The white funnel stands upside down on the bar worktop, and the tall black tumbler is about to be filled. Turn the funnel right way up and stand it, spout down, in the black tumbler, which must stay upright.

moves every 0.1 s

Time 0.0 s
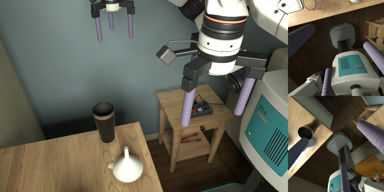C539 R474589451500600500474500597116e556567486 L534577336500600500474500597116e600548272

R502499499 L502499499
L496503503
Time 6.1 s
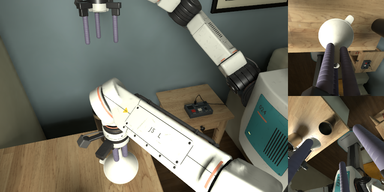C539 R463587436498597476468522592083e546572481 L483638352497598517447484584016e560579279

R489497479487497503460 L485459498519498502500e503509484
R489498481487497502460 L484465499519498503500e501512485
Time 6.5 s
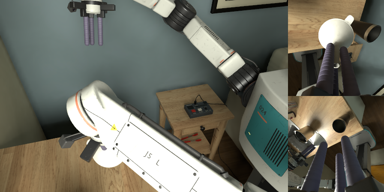C539 R457587428497591458463538585036e541578481 L475624352493590544446459574016e561583272

R493498483487497503500 L484474501519498503500
R494498483487497502500 L485477501519498503500
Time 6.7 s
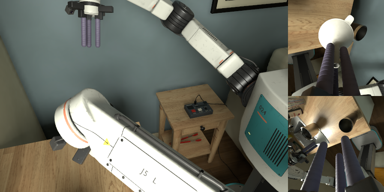C539 R456587424496586449460545580036e540581482 L471618353490582556446449566016e561586269

R494498483487497502500 L484479501519498503500
R494498483488497502500 L484482503520498503500
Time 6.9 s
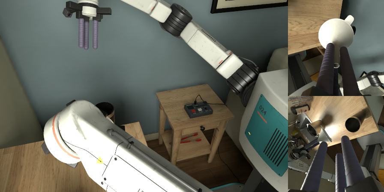C539 R454586420496581441458552574036e538584483 L467614353488573567446439558016e561589267

R494498484488497502500 L483483503520497503500e493526493
R495498484487497502500 L484484503519497503500e492527495
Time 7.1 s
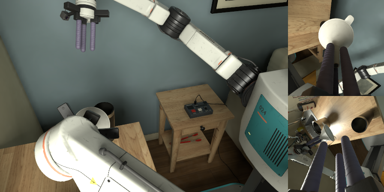C539 R452586417497575434455558568036e537587483 L463611354485562577446430547016e560594265

R496499484487497502500 L485486504519498503500
R496499484487497502500 L485488505519498503500
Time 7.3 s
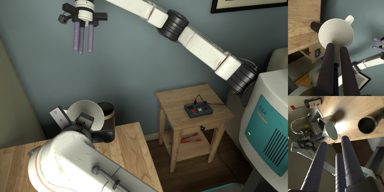C539 R451586414498568427453564561036e536590484 L460608355483551584447423536016e559599264

R497498483487497502500 L485489506519498503500
R497499483487498502500 L486490506519498503500
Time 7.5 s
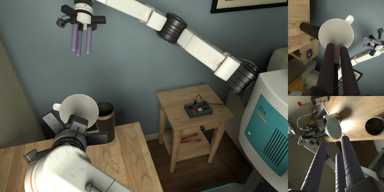C539 R450586410498561421451569554036e535593484 L456606357481538590448418524016e558605263

R497499483487497502500 L487492507520498503500
R498500483488497502500 L487493508519498503500
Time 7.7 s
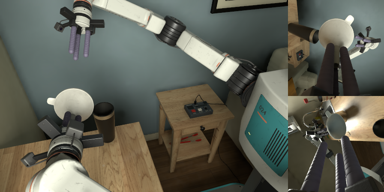C539 R449586407500553415449573546036e534597485 L453604358479524595450414511016e556611263

R499500482488497502500 L488495508518498502500e492533508
R500501483490498502500 L491497508516498502500e492533509
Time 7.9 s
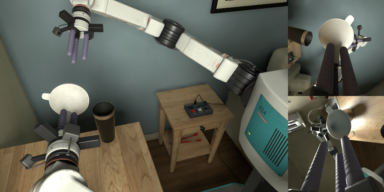C539 R448587403501546411447575538036e533600486 L450604360477512597451413499016e555617264

R500502485492498502500 L494499507514498502500
R501502486494499501500 L498499506510498502500
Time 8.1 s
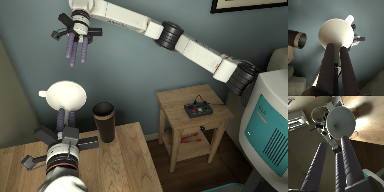C539 R448588400501541409446577534036e532602486 L448604362475502597452413490016e554624265

R502502487 L500499505507499501500
L501498503504500501500
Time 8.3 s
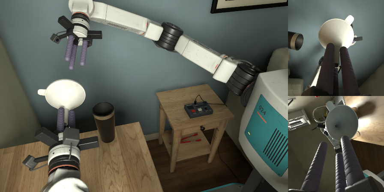C539 R448588397501540408446577533036e532603486 L448604363475498597453413486016e554627266

R502499497
L502499500501500500500
